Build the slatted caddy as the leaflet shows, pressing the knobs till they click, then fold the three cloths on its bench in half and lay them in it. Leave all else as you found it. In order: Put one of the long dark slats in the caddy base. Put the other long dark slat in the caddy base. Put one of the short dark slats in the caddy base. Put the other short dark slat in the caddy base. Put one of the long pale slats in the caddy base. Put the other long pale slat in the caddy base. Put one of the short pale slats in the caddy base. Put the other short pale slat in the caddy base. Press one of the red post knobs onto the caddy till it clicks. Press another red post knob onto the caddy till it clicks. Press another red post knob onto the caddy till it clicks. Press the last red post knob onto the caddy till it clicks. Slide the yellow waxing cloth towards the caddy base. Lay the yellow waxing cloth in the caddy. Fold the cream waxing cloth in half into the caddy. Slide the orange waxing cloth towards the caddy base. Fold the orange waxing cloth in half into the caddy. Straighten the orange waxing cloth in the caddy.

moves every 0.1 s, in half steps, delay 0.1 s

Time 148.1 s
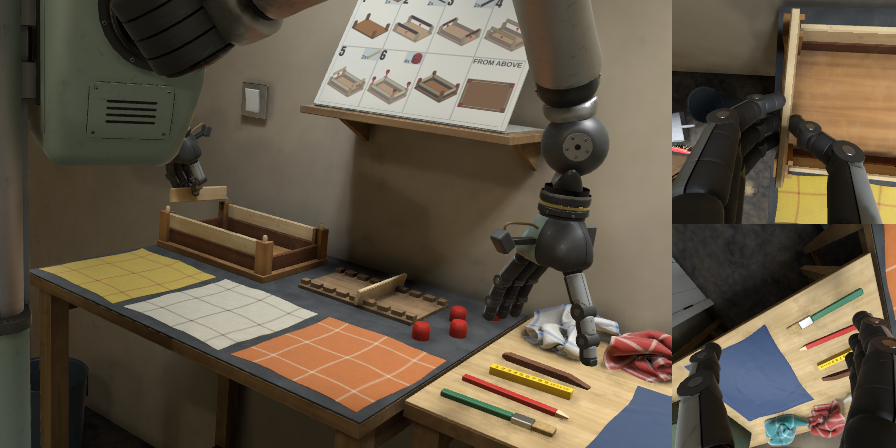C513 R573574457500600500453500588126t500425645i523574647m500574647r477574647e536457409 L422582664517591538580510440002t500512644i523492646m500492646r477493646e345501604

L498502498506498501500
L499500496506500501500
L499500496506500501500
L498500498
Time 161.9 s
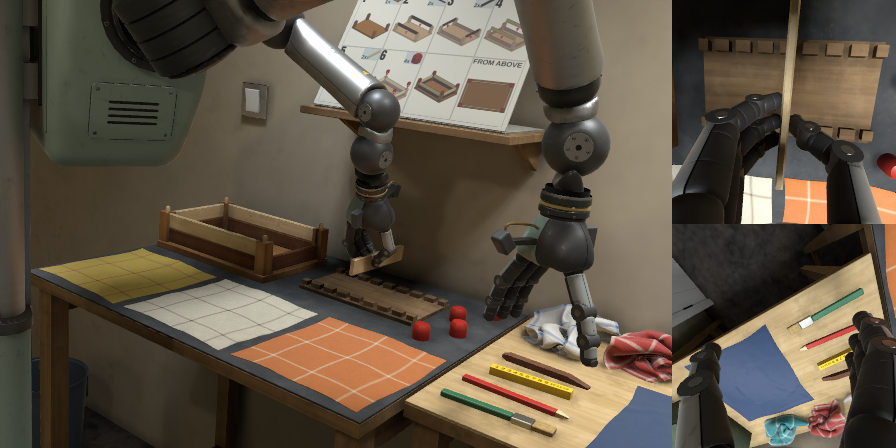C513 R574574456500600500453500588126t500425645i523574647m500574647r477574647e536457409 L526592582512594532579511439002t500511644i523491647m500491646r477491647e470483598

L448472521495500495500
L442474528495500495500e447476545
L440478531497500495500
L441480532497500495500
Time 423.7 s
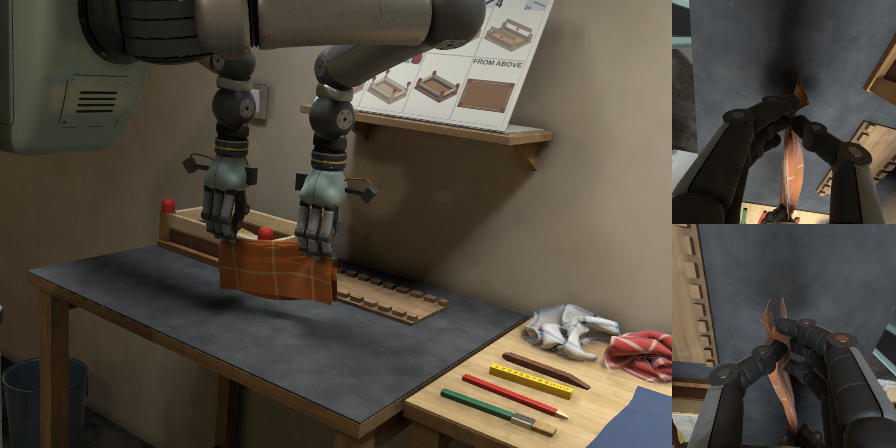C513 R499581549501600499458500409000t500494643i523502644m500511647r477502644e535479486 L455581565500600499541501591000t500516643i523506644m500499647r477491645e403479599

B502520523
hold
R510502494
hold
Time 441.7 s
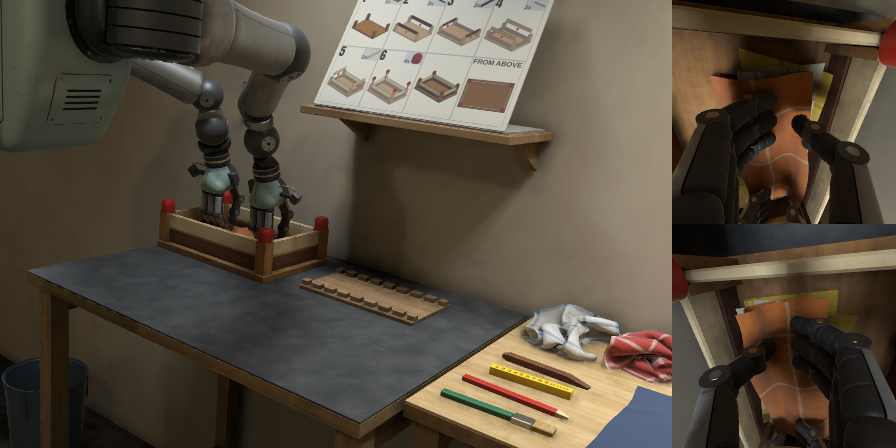C513 R477602636519596520442528423014t500483645i523515647m500515647r477515647e477497557 L445600660517596522558472577014t500517645i523485646m500485647r477485647e373496612

R499510494 L498506498
R499510494 L498506498
R497508493 L499508496
R497506493 L497506495
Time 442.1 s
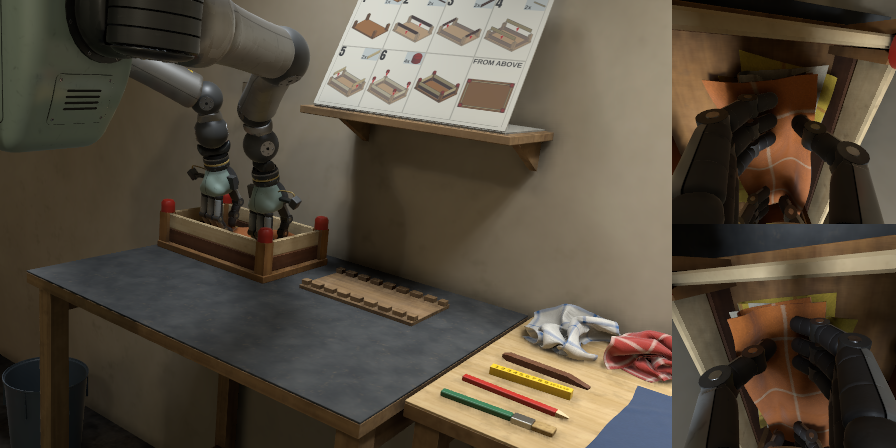C513 R477604636519596520442528423014t500483645i523515647m500515647r477515647e477499557 L445602660517596522558472577014t500517645i523485646m500485647r477485647e374497612

R497506493 L497504495
R495504493 L495504495
R496502491500500502500 L495504493
R496502489r500501500 L494502490498500502500
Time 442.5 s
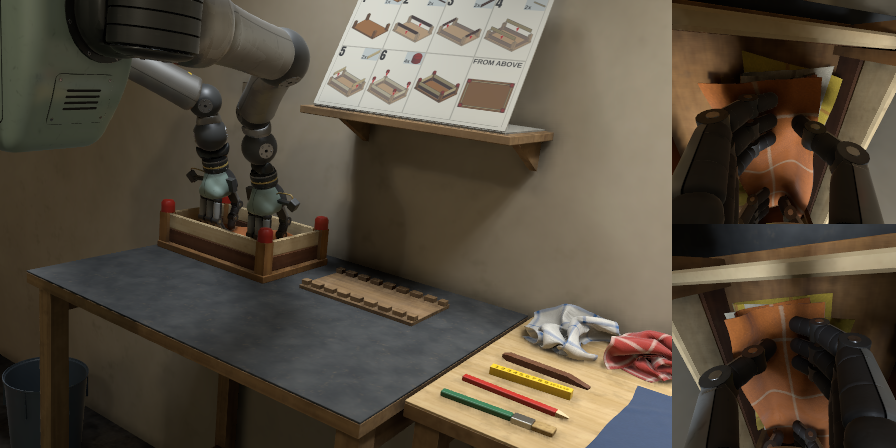C513 R476605635519596520442528423013t500483645i523514646m500514646r477514646e477499556 L444603660517596522558472577014t500517645i523485646m500485647r477486646e373498612

R494502488498500502500m500502501 L494500490
R492502488495500503500i500502501 L494500490497500503500i500500501
R491500488r500502501 L492500490
R492500488498500502500 L492500490498500502500
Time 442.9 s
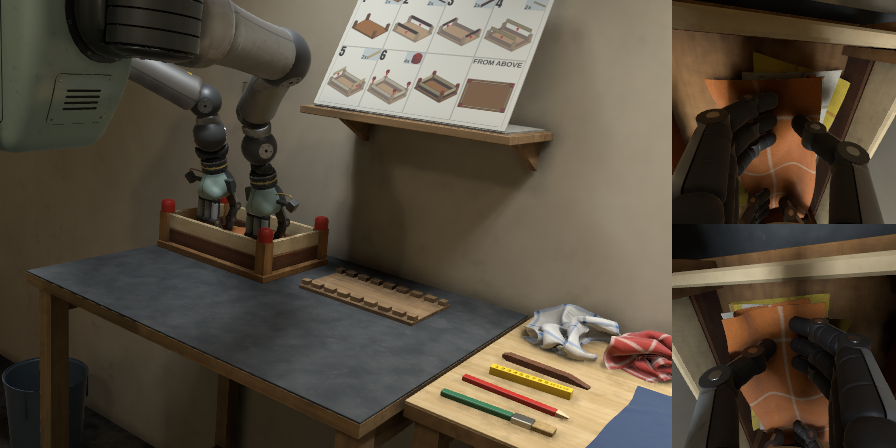C513 R475605634517597518441525423013t500483645i523514646m500514646r477514646e478499556 L443603658515597520558475577014t500517645i523485647m500485647r477486646e373498612

R494500488497500503500m500503501 L492500490497500503500r500499501
R492500488495500503500r500502501 L494500490497500503500
R494502488i500503502 L496500491498500502500
R494502490498500502500i500503501r500502500 L495498493498500502500
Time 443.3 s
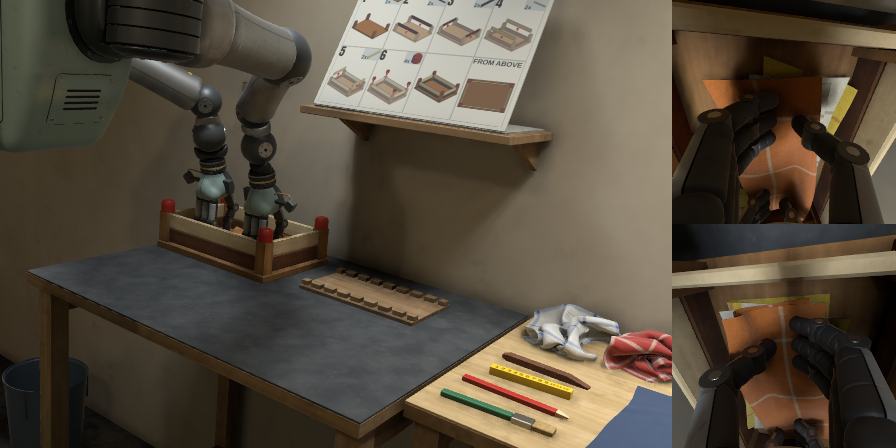C513 R474605632516597516441522422014t500483645i523514646m500515647r477515647e478499556 L442604657513597518559477578014t500517645i523485647m500485647r477485647e373498612

L495498495498500502500r500499500
R495502493500500502500 L497498495
Lr500500499
hold
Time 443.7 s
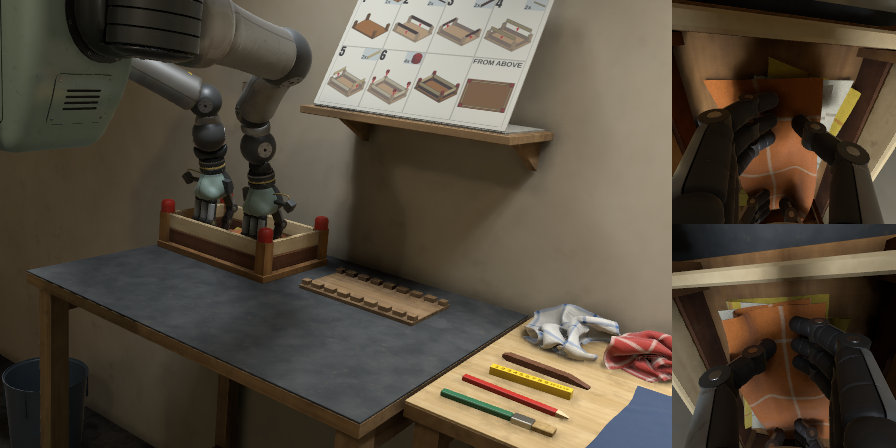C513 R473605631515598515441521422014t500483645i523514646m500515647r477515646e478499556 L441604656513598517559479578014t500517645i523485647m500485647r477485647e373498612

R499500496i500504502
hold
Rm500503501
Ri500504501
R499500496
R499496496m500503500r500501501
Ri500504501
hold
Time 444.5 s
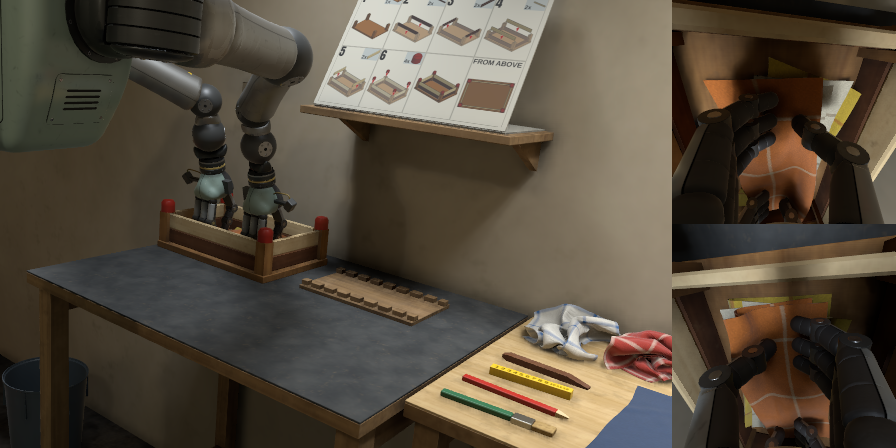C513 R473605631515598515441521422015t500483645i523516647m500516647r477516647e478499556 L441604656513598517559479578014t500517645i523485647m500485647r477485646e373498612

Rr500499500
Rm500501501
Rm500500501
R498496498i500501501
R498494498i500501500
Rm500499500
hold
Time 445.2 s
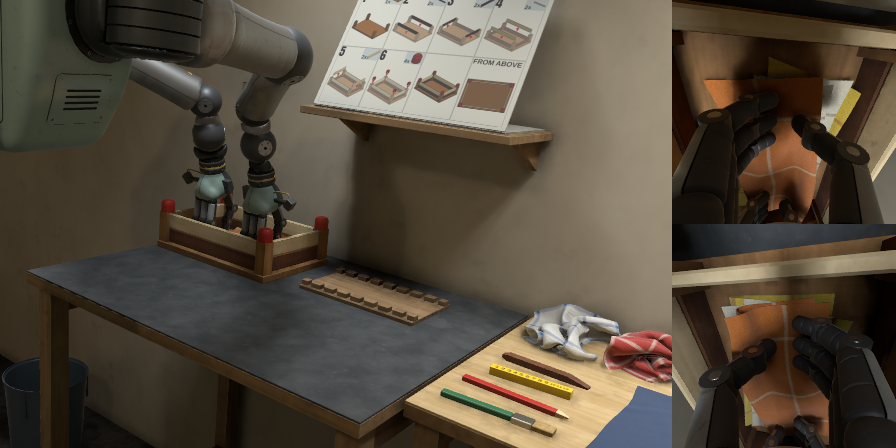C513 R473604631515598515441521422015t500483645i523516647m500516647r477515647e479498556 L441604656513598517559479578014t500517645i523485647m500485647r477485646e373498612

Ri500499500
hold
hold
Ri500499500
hold
L499498496
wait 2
R500498498498500502500
Rt500496500i500503500m500503500r500504500
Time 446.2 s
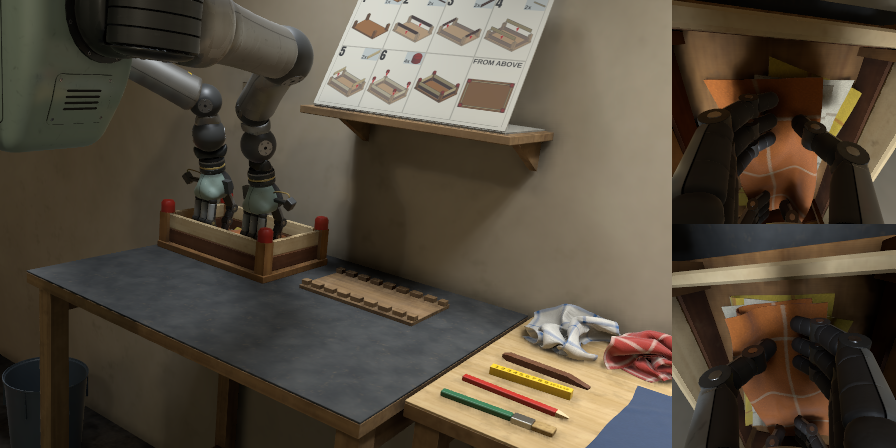C513 R473604631514598514440520422014t500483645i523515647m500515647r477515647e478499556 L441604656513598517559479578014t500517645i523485647m500485647r477485646e373498612

R500498498t500493500i500507500m500507500r500507500
R500498498500500502500t500490500i500510500m500510500r500510500
R502498498498500502500t500488500i500512500m500512500r500512500
R502498498498500502500t500488500i500513500m500512500r500515500
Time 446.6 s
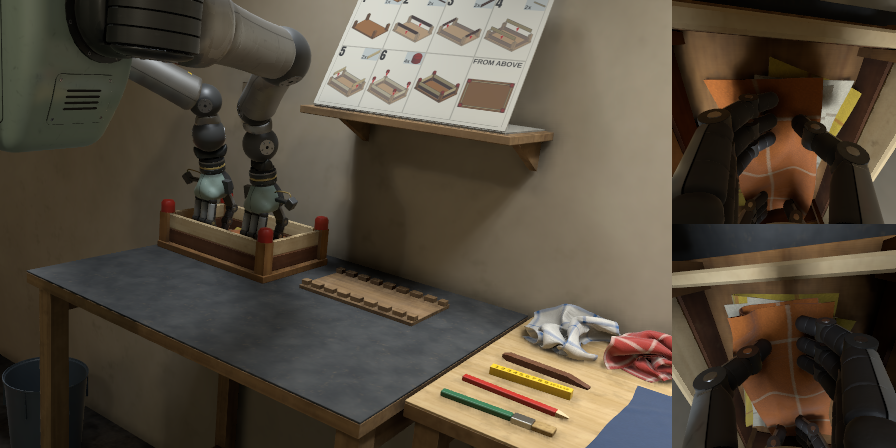C513 R473604631513598513440519422030t500476645i523523647m500523647r477523647e477499557 L441604656513598517559479578014t500517645i523485647m500485647r477485646e373498612

R500498500t500485499i500515499m500515499r500518499
R500498500500500502500t500486500i500518500m500518499r500520499
R500498498498500502500t500485500i500520499m500520499r500522498
Rt500487500i500522499m500521498r500522498
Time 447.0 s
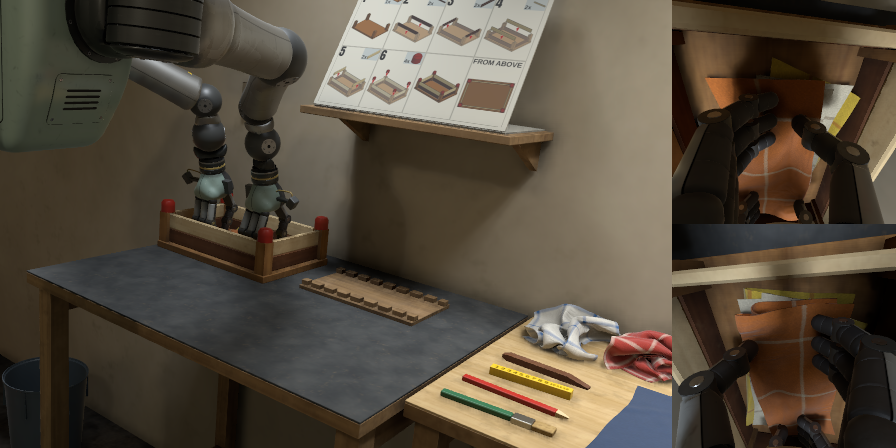C513 R474604632512599512440517422058t500463645i523538646m500538646r477540646e476499557 L441604656513598517559479578014t500517645i523485647m500485647r477485646e373498612

R500500498t500488500i500521498m500519498r500520498
R502500498498500502500i500516498m500515498r500514498
Rm500509499r500508499
R500500498500500502500t500498500i500504500m500503500r500502500
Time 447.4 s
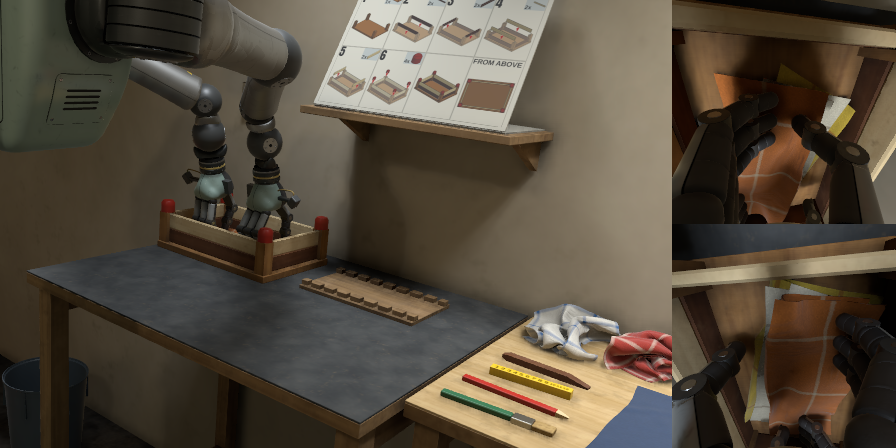C513 R474604632511599510440515421092t500450645i523560645m500560644r477561644e473500558 L441604656513598517559479578014t500517645i523485647m500485647r477485646e373498612

R500500498500500502500i500499501m500499501r500498501
R500500498i500496501m500496501r500494501
R500500498498500500500i500493501m500494501r500492502
R502498498i500492501m500493501r500491502
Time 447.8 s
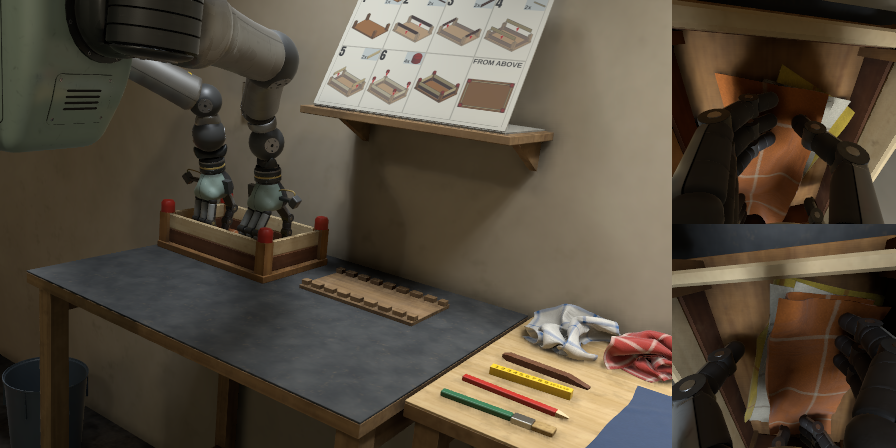C513 R474604633510599509440513421090t500450645i523558645m500557645r477557645e471501558 L441604656513598517559479578014t500517645i523485647m500485647r477485646e373498612

R502498498500500502500i500492501m500493501r500492501
R502498498i500493501m500493501
R502500498500500502500i500495501
R500498498
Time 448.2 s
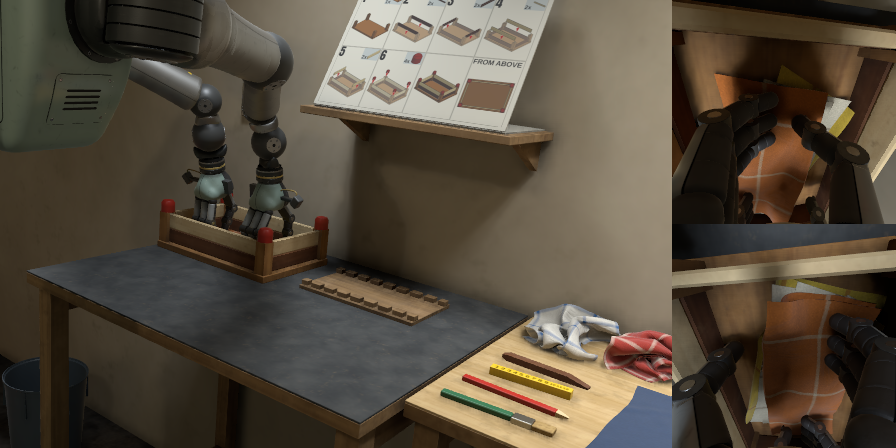C513 R475604633509599508440512421083t500449645i523550646m500550646r477550646e469502559 L441604656513598517559479578014t500517645i523485647m500485647r477485646e373498612

R498496498498500500500i500499500m500499500
R500496498498500500500
hold
hold
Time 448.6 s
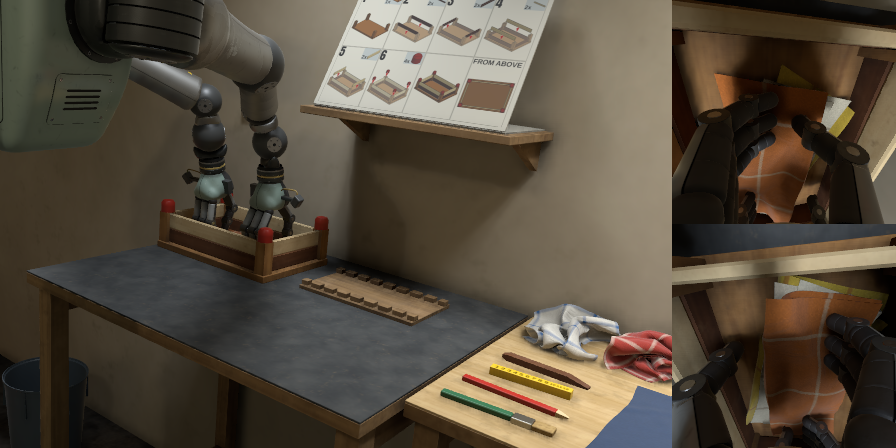C513 R475604634509599507440511421082t500449645i523549646m500549646r477550646e466503560 L441604656513598517559479578014t500517645i523485647m500485647r477485646e373498612

hold
hold
hold
R500498490
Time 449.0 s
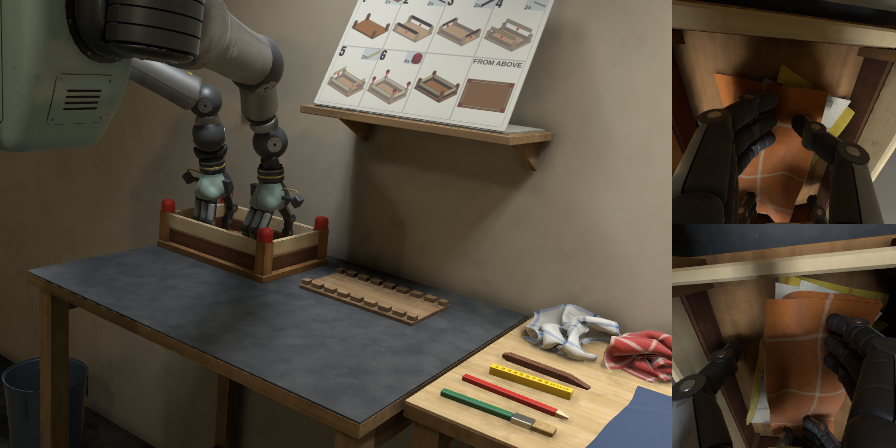C513 R475604634509599507440511421082t500449645i523549646m500549646r477550646e466503560 L441604656513598517559479578014t500517645i523485647m500485647r477485646e373498612

hold
hold
hold
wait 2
R499496496502500498500t500503499i500496500m500496500r500495500
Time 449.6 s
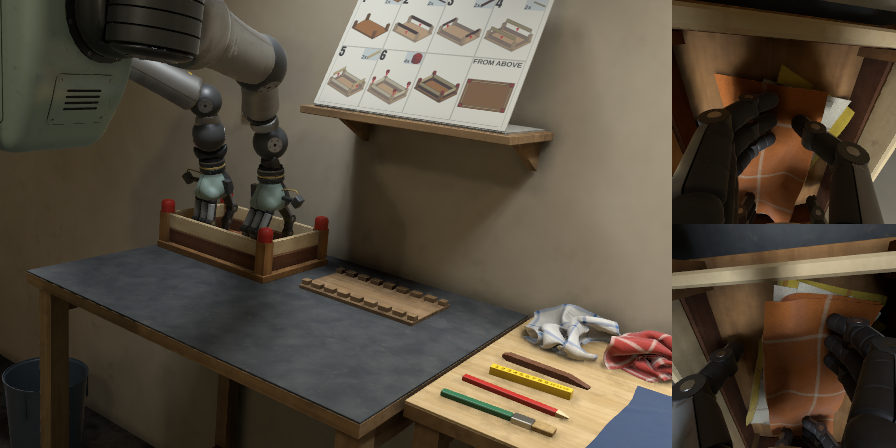C513 R475604634509599507440511421082t500449645i523549646m500549646r477549646e467502559 L441604656513598517559479578014t500517645i523485647m500485647r477485646e373498612

R501496496505500497500t500506499i500493500m500493500r500492500
R503496497507500495500t500509500i500489500m500490500r500489501
R501496496507500495500t500510500i500489500m500490500r500494500
R500496498505500495500i500495500m500495500r500495500
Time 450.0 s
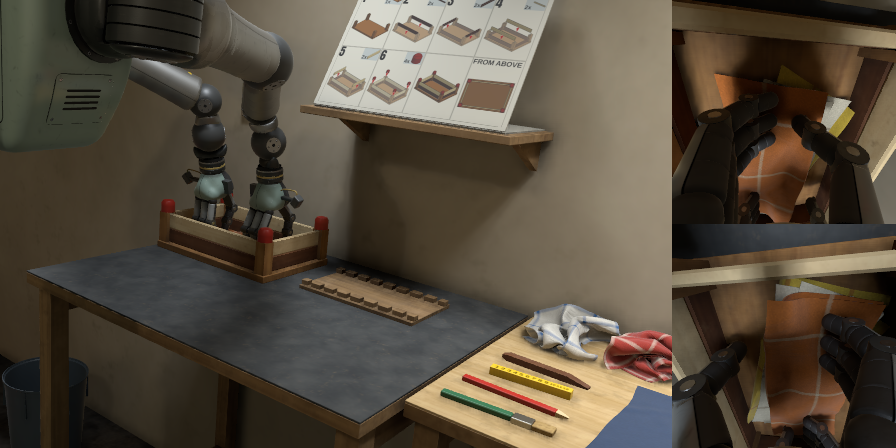C513 R475604634511599510440515421069t500455645i523541646m500542646r477541646e472501558 L441604656513598517559479578014t500517645i523485647m500485647r477485646e373498612

R500496498505500495500t500502500i500498500
R498496500507500495500t500505500i500494500m500493500r500492500
R500496500507500495500t500501500i500499500m500499500r500499500
R502494498507500495500t500502500i500499500m500499500r500499500
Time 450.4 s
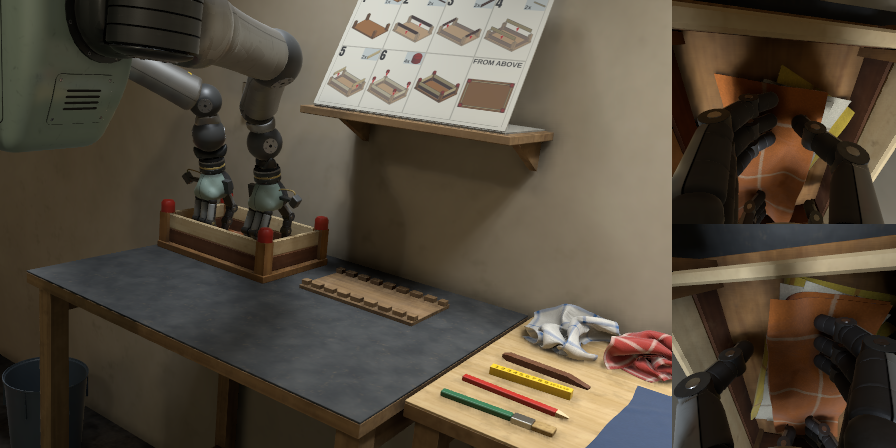C513 R475604635514598514441520422060t500460645i523537646m500537646r477538646e474500557 L441604656513598517559479578014t500517645i523485647m500485647r477485646e373498612

R500494498507500495500t500511498i500495499m500495499r500495499
R500496498505500495500t500502500i500501500m500500501r500499500
R500498500505500495500i500501500m500501500
R500496500507500495500
